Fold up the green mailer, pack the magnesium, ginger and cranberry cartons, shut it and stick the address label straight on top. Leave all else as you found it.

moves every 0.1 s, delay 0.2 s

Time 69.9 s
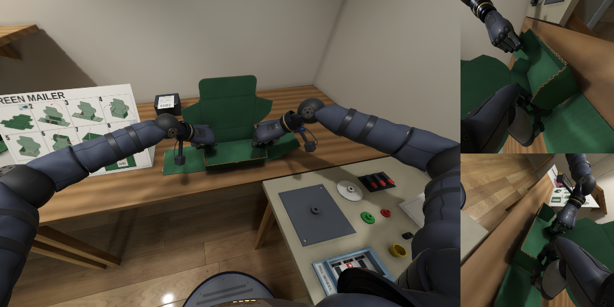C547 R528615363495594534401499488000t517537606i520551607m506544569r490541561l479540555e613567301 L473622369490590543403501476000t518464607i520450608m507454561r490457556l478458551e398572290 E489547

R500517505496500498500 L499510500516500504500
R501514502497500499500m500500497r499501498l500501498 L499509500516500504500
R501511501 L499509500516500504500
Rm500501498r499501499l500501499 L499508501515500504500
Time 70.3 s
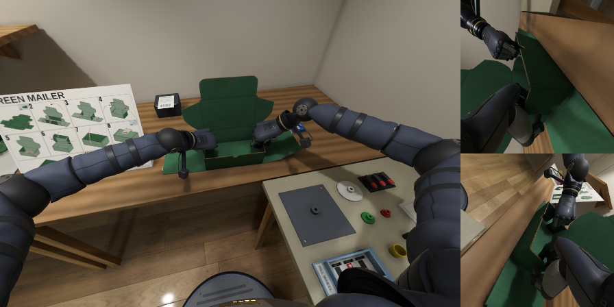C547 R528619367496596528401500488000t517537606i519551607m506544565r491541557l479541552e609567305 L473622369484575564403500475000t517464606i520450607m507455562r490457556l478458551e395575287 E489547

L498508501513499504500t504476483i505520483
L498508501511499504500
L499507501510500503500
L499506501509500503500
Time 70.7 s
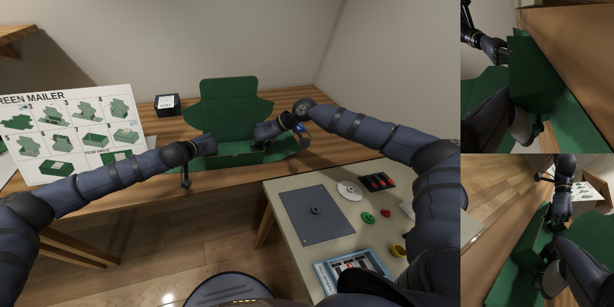C547 R528620367496596528401500488000t517537606i519551607m506545563r490542556l478542551e609568305 L473622369480559578403500474000t517464607i520450607m507455562r490457556l478458551e394584282 E489547

R501507498 L498505501509499503500
R501504496501499500500
R501501495
R501501496501500500500 L498508500504500501500
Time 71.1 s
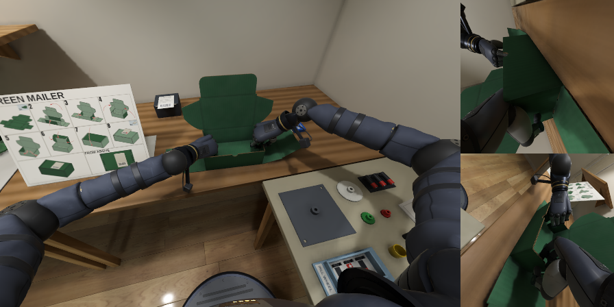C548 R528620367496596528401499488000t517537606i519551607m506545562r490542556l478542551e609568305 L473620369478550584403500474000t517463607i519450608m507455563r490457556l478458551e395589280 E489547

hold
hold
hold
Rt502513493i502489493
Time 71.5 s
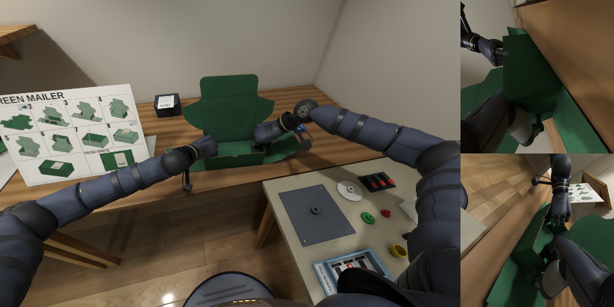C548 R528620365496596529401499488000t517537606i520551608m506545562r490542556l478542551e610567304 L473620369478550584403500475000t517463607i519450608m507455563r490457556l478458551e394589280 E489547

R500501499t501500500i500499500
Rt500498500i500501500
R500497498t500497500i499503500
R501478493t500496500i499504500
R505458488499502501500t500493500i499510500m500500502r500499502l500499501
R515453489494509505500t499486500i498517500m500497504r500499504l500500503
R525460493489516509500t499486501i498519500m500499509l500499504
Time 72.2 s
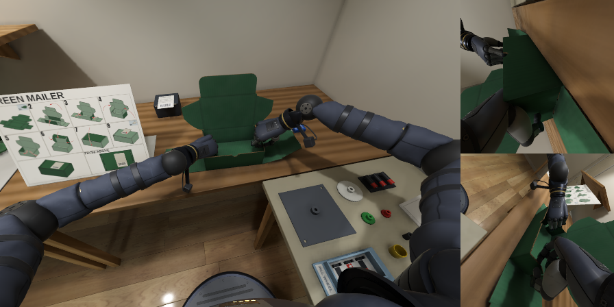C548 R528613363496596529401499488002t517533606i519555608m506545562r490542556l478542551e611566302 L473620369478550584403500475000t517463607i519450608m507455563r490457556l478458551e394589279 E489547

R532473496489520510500t500491501m500499507r500499506
R535484497492523510500t500497500m500501506l501497504
R537492498495525509500r500500505l501498503
R539496499496525509500t500500499m500500502r500500502l501499503
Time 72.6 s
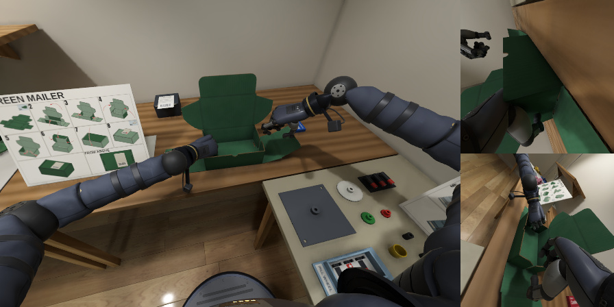C548 R538599359490598519401489509024t516519607i517574608m506543570r490541561l478541555e620560294 L473620369478550584403500474000t517463607i519450608m507455563r490457556l478458551e395589280 E489547

R541499500497526508500r500500501 Li505521481
R542500502497526507500m500500501
R543501503497526506500l500500501
R541501504498524505500
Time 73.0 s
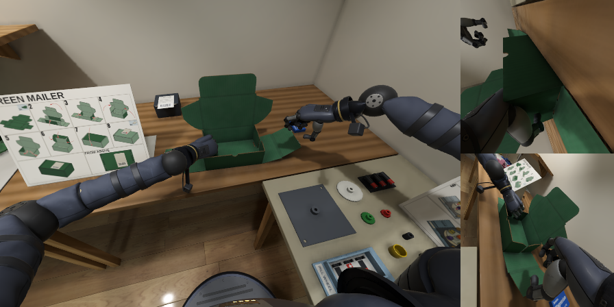C548 R557596359484597518417477551025t516519606i516575608m506543574r490540566l479539559e629557277 L473620369478550584403500474000t517463607i519450608m507455563r490457556l478458551e394589280 E489547

R525500503499515503500
R507500502
hold
hold
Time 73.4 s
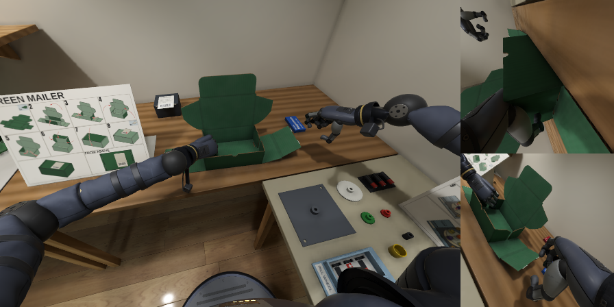C548 R571596360482596520437473573026t516519606i516575608m506543574r490540566l478539560e633554265 L473620369478550584403500474000t517463607i520450608m507455563r490457556l478458551e394589280 E489547

hold
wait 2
R500500500
hold
hold
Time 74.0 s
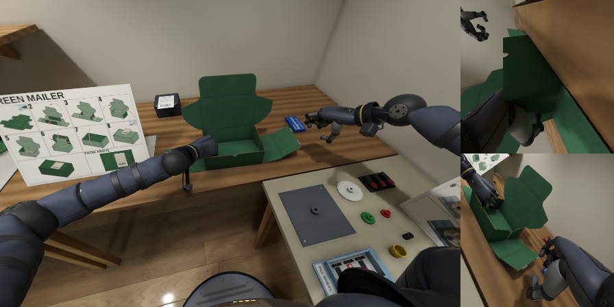C548 R571596360483596520437473573026t516519606i516575608m506543574r490540566l478539560e634554265 L473620369478550584403500474000t517463607i520450608m507455563r490457556l478458551e394589280 E489547

R499501501
hold
R499501501499500500500t500499501i500501502m500500501
Rt501495509i500507510m499501512r500499505l501500501
R500500501t503485516i501518516m498512533r499502527l501498514
Rt499476515i503524513m498542546r497529551l499510538
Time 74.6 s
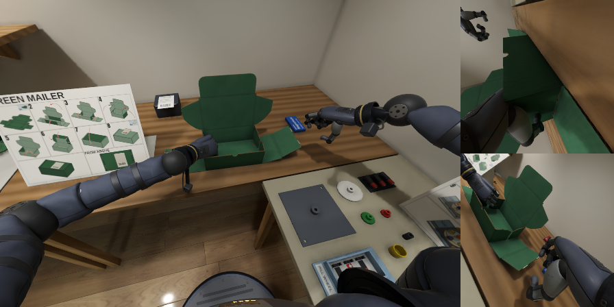C548 R571596360483597519437474573027t516518607i516576610m506543575r490540566l478539560e634554265 L473620369478550584403500474000t517463607i520450608m507455563r490457556l478458551e394589280 E489547

Rt500476507i505517505m499554536r497557548l494542546
Rt498486501m500543515r499558526l493562527
Rt498493499i502504499m500526502r500533506l494547506
Rr501516498l499524494
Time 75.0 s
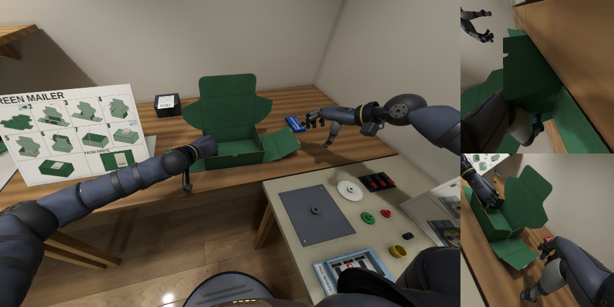C548 R571596360483597519437474573088t517492624i520602626m504589625r487580622l475564608e633554265 L473620369478550584403500474000t517463607i520450608m507455563r490457556l478458551e394589280 E489547

Rr500509498l500511495
R500501501500501500500t500506501i500498500m500498499r500503498l501498501
R501503504501505500500t500515501i500488501m500488500r500491499l500489504
R502507507502511500500t500515501i500488501m500488500r500489500l500490504
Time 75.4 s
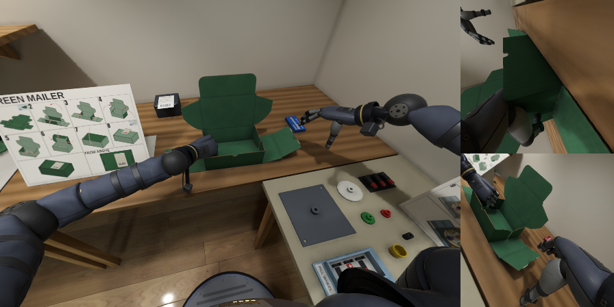C548 R571596360483597520437474573096t515488623i521605624m504606625r488606622l473601604e633554265 L473620369478550584403500474000t517463607i520450608m507455563r490457556l478458551e394589280 E489547

R503509509502514501500t500512500i500491499m500487500r500488500l500493502
R503510510502515502500t500505500i500492499m500494500r500489500l500497501
R502512510502515502500t500504500i500497500m500495500r500495500
R501514509502515501500m500499500r500496500
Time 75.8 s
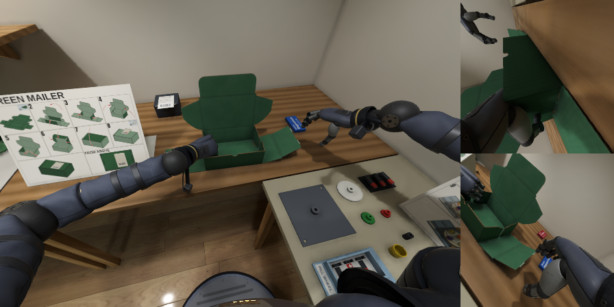C548 R572598362485596524447472580073t515504624i521591626m504592625r488594622l473590609e634554264 L473620369478550584403500474000t517463607i520450608m507455563r490457556l478458551e394589280 E489547

R501517508502513501500t500512500i500496500m500497500
R501520505502511500500t500502500i500500499m500499500
R500521503501508500500t500511499i500494500m500495500
R499521502500506500500t500495500i501500500m500499500
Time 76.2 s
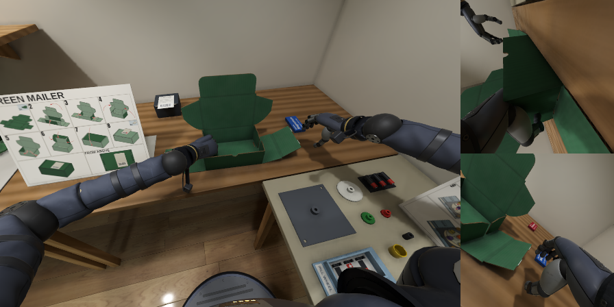C548 R573605366489595530468468589059t515513625i521586626m504587625r488586622l472588609e633555266 L473620369478550584403500474000t517463607i520450608m507455563r490457556l478458551e395589280 E489547

R499521501500504500500i500500501
R499522500500502500500i500502500m500501500
R498521500500501500500
R496520500
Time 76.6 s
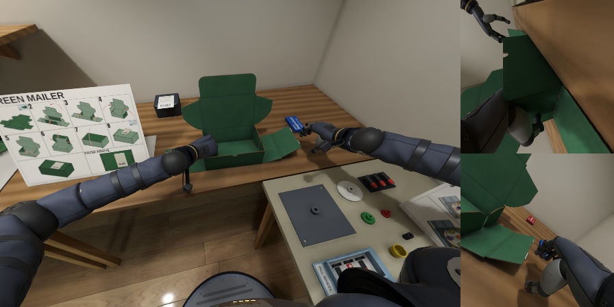C548 R573614367491595531475467591061t515510625i521585626m504586625r488586622l472588609e632557268 L473620369478550584403500474000t517463607i520450608m507455563r490457556l478458551e394589280 E489547

R493514500501500500500
R489506499502500500500
R486498498503499501500
R486493498503497501500
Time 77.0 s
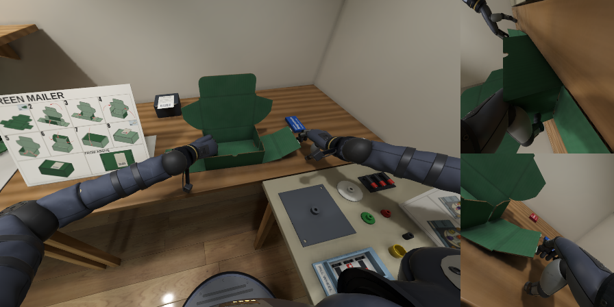C548 R572621366491594532476467591062t515509625i521586625m504586625r488586622l472588609e632559271 L473620369478550584403500474000t517463607i520450608m507455563r490457556l478458551e394589280 E489547

R485487499502492500500
R485481500501488500500i501499500
R487478500500485499500
R490476501500483498500i501498500
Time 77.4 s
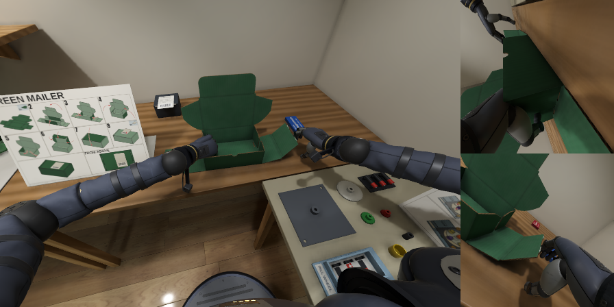C548 R566618366489593536472463588062t515509625i520587625m504586625r488586622l472588609e631559271 L473620369478550584403500474000t517463607i520450608m507455563r490457556l478458551e394589280 E489547

R490475502501482499500
R487476503501482499500
R483479503501481499500
R479481503501478499500i501501500e495500516
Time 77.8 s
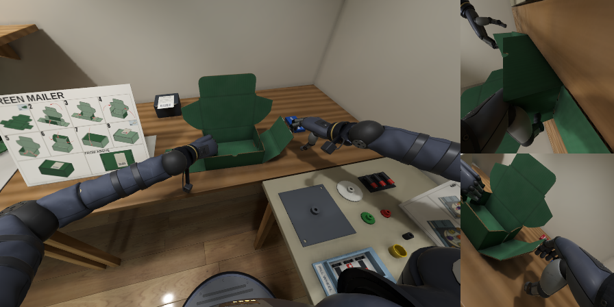C548 R560606366481593532448463577062t515508625i521584625m504586625r488586622l472588609e632557271 L473620369478550584403500474000t517463607i520450608m507455563r490457556l478458551e394589280 E489547

R475481503502476498500e493500521
R470483502503476498500e490502524
R466487501503478498500
R467493502503478499500i500502500
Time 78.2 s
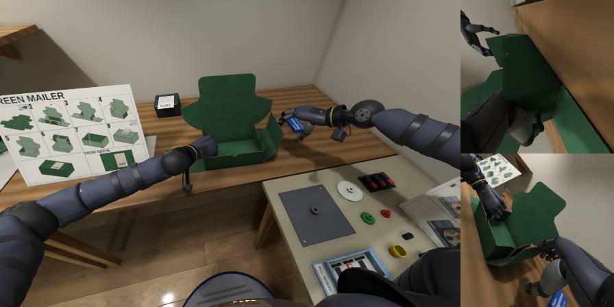C548 R550598366473593527425463555062t515508625i522584625m504586625r488586622l472588609e629557277 L473620369478550584403500474000t517463607i520450608m507455563r490457556l478458551e394589280 E489547

R469497503502478499500
R470502503502479499500
R470507503502480500500i499502500
R472515503502482500500
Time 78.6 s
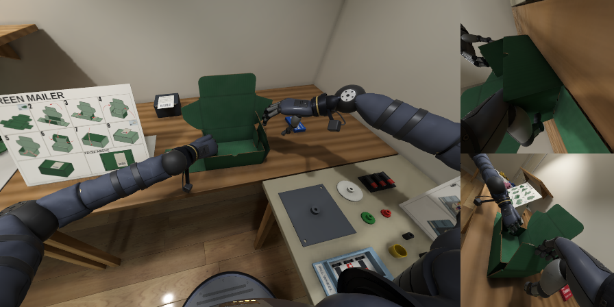C548 R536594367467592520411462526062t515508625i522585625m504586625r488586622l472588609e623560289 L473620369478550584403500474000t517463607i520450608m507455563r490457556l478458551e394589280 E489547

R475521503502484499500
R480527502501488499500e482511518
R485529501500494500500e488511510
R492530500500498500500i501501500e494512503
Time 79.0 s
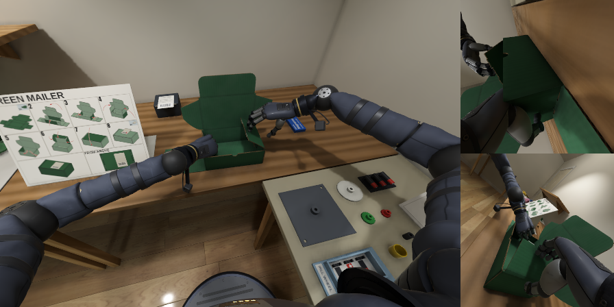C548 R524601367463592514407462500062t515508625i520585625m504586625r488586622l472588609e613566300 L473620369478550584403500474000t517463607i520450608m507455563r490457556l478458551e394589280 E489547

R498528500e497511500
R501519501e499507499
R500508501e500503499
R500502501i501499500m500499500e500500500
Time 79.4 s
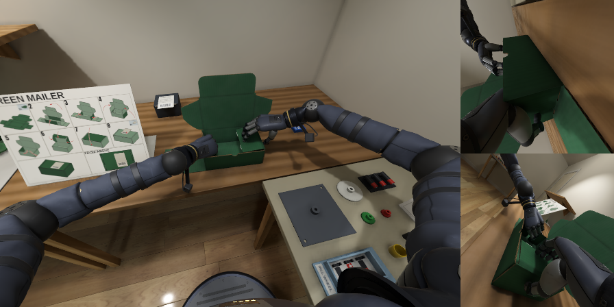C548 R522613367462592513407462497063t515508625i521587625m504586625r488586622l472588609e610571303 L473620369478550584403500474000t517463607i520450608m507455563r490457556l478458551e394589280 E489547

Re500500500
R500501501i500498500
hold
hold
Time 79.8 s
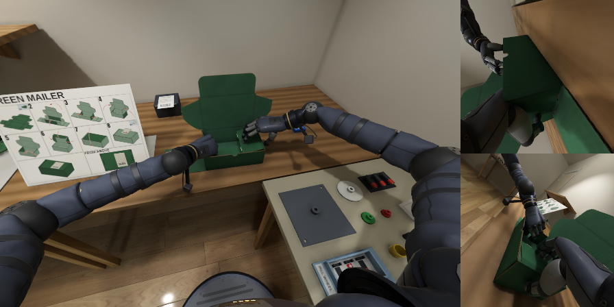C548 R522614367462592513407462497063t515508625i522587625m504586625r488586622l472588609e610571303 L473620369478550584403500474000t517463607i520450608m507455563r490457556l478458551e395589280 E489547

R499505504501497500500t500505500i500499500r500495500l500495500
R498510507502494499500m500500501
R498512508504496497500m500501500r500495500l500496500
R498512507507500495500t500506500i499495501m500498500
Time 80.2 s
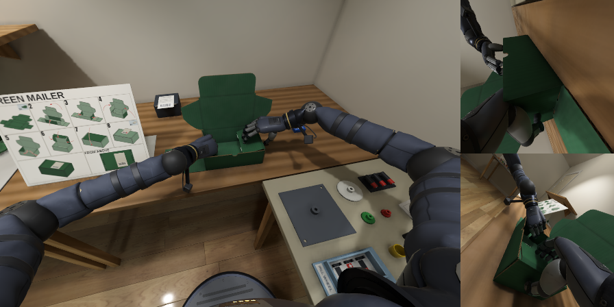C548 R522615368462592513408462494061t515510625i521586625m504586625r488583622l473584609e609572304 L473620369478550584403500474000t517463607i520450608m507455563r490457556l478458551e394589280 E489547

R499512506508502492500i499495500
R499511505508503489500i500494500m500497500r500499500l500499500
R498510506509502487500t500505500i500495500m500497500r500498500l500497500e499488504
R498510506509501486500t500505500i500495500m500496500r500497500l500496500e496487507
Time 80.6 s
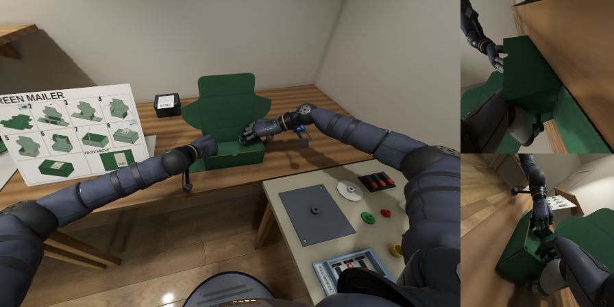C548 R522620371470593522405472490054t515514625i521583625m504584625r488580622l472582609e607573305 L473620369477550584403500474000t517463607i520450608m507455563r490457556l478458551e394589280 E489547

R499510506508501485500t500505499i500495499m500496499r500496500e495488507
R499508505508501484500t500505499i500494499m500496499r500496500l500497500e493486509
R499506504506500485500t500505499i500495500m500496500r500496500l500497500
R500504502503500487500t500505499i500496500l500497500
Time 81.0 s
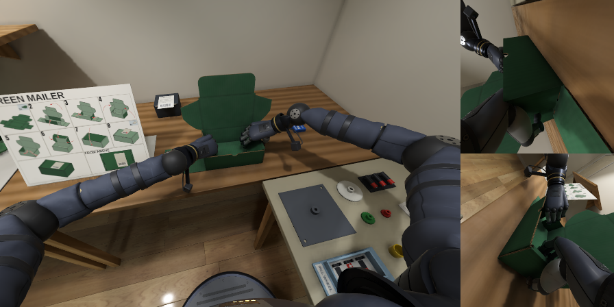C548 R522624373491594534401494490045t516519624i521579625m504580625r488576622l472578609e606568308 L473620369477550584403500474000t517463607i520450608m507455563r490457556l478458551e395589280 E489547

R500503501501501492500t500504500m500498500r500498500
R499502501
R498502500499500499500i500498500l500499500
R498502500t500501500
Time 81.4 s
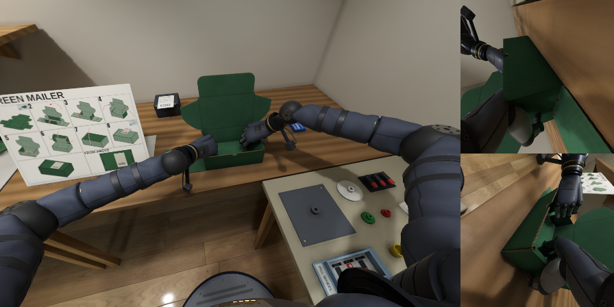C548 R523624374505592539401510490038t515523624i521576625m504576625r488573622l472575609e603563311 L473620369477550584403500474000t517463607i520450608m507455563r490457556l478458551e394589280 E489547

hold
R499502501500500500500
R503501501499500504500
R508501501499501508500
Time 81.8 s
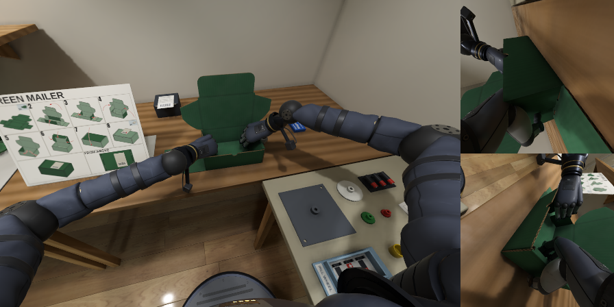C548 R523624374505592538401510490038t515523624i521575625m504576625r488573622l472574609e603563311 L473620369477550584403500474000t517463607i520450608m507455563r490457556l478458551e394589280 E489547

R508502502499501512500t500504500i500496500m500497500r500497500l500497500
R506502502499500513500i500495500
R504501502499500513500t500504499i500495499m500497500r500499500
R503500502499501511500t500505499i500493499m500496500r500498499l500498500
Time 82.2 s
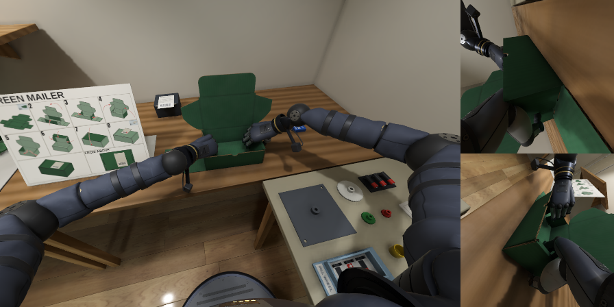C548 R525625374492593537401496490034t515525624i521575625m504575625r488572622l472573609e606566307 L473620369478550584403500474000t517463607i520450608m507455563r490457556l478458551e394589280 E489547

R503500502499501507500t500506499l500498500
R502500502t500506499i499493499m500496499l500498500
Rt500506499i499493499m500496499l500498500
Rt501507498i499492499m500495499l500498500
